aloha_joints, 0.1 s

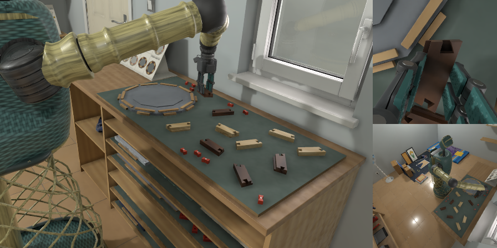R joints 111 17 56 83 -65 -67 -26, 833 4 92, 0 -1 -100, 99 -16 0, 33. Torso joints 613. Base. Camera -25 -1106 625, 50 73 -46, 84 -54 5
[1.930, 0.293, 0.978, 1.455, -1.142, -1.169, -0.446, 0.30, 0.613, 0.000, 0.000, 0.000]

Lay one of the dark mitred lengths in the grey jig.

[1.921, 0.222, 1.000, 1.436, -1.138, -1.163, -0.450, 0.01, 0.612, 0.000, 0.000, 0.000]
